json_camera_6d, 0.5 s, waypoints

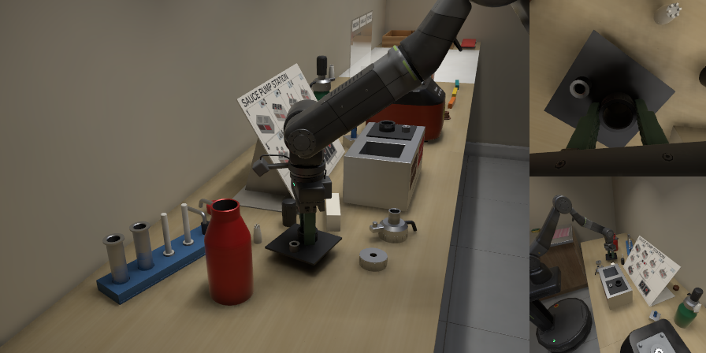R 84 110 973, 4 91 40, -9 -40 91, 39. Base. Camera 540, -4 -92 -40
{"arm": {"position": [0.084, 0.110, 0.973], "rotation": [-0.995, 0.075, -0.070, -0.094, -0.397, 0.913], "gripper": 0.039}, "base": [0.000, 0.000, 0.000]}

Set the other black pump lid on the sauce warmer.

{"arm": {"position": [0.137, -0.027, 0.997], "rotation": [-0.795, 0.272, -0.542, -0.605, -0.299, 0.738], "gripper": 0.000}, "base": [0.000, 0.000, 0.000]}
